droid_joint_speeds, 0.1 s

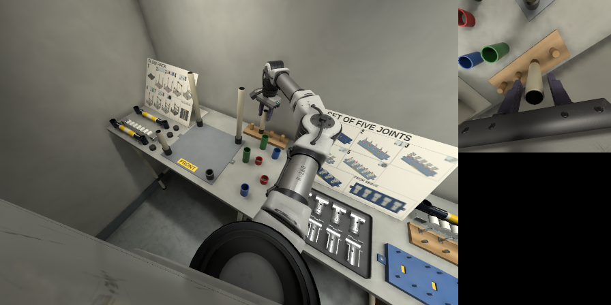R joints 23 96 -93 52 -84 91 -113, 915 38 136, 0 -1 -100, 61 79 -1, 46. Torso joints 685. Base. Camera 244 23 621, 61 19 -77, 29 -96 0

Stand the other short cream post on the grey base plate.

[-0.01, -0.01, 0.02, -0.05, 0.02, 0.01, -0.04, 0.58, 0.000, 0.000, 0.000, 0.00]
